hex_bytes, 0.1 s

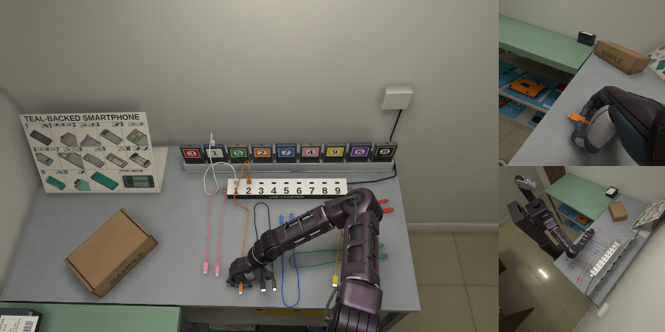R -128 1238 327, -5 90 -43, -100 0 10, 2, tips 15 28 90, 15 49 91, 6 36 58, -8 33 52, -17 33 47. Base. Camera 1240, -7 85 52, 100 8 0

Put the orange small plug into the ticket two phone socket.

8237F97BA800800800FFF7FD7E780E7FC81A811800800800800800800800800800800800800
